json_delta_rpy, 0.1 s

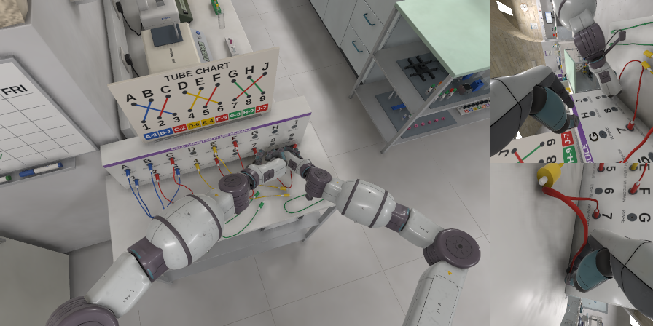R 942 -328 900, 69 -48 -54, 60 80 5, 0, tips 22 47 153, 25 68 155, 9 55 79. L 849 -163 1131, 84 -21 -51, 21 98 -6, 8, tips 21 -38 153, 23 -78 155, 8 -54 93. Base. Camera 427 47 2002, 42 -13 -90, -29 -96 0

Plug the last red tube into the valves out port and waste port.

{"left": {"grip": 0.07}}
